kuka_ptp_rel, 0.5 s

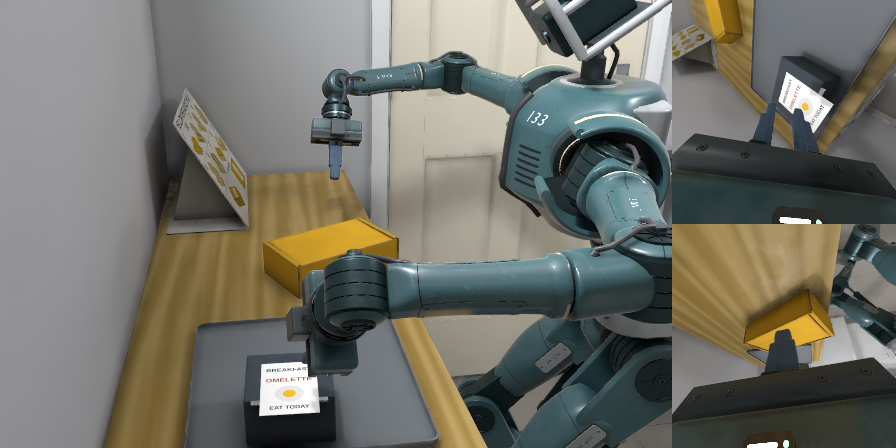R joints 100 59 -100 87 -54 75 99, 494 -253 954, -2 55 -84, -97 -20 -11, 0. L joints 112 89 -113 81 -45 76 3, 440 468 966, 33 -64 -69, -16 69 -71, 24. Torso joints 335. Base. Camera 317 1197 1425, 11 -92 -38, -99 -12 -1

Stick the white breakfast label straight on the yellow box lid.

R: PTP_REL {A1 -0.71, A2 0.86, A3 1.23, A4 -1.72, A5 1.54, A6 0.81, A7 -5.11}
R: GRIP(0.6)
L: PTP_REL {A1 -2.50, A2 -0.65, A3 0.41, A4 -9.76, A5 3.44, A6 2.63, A7 1.66}
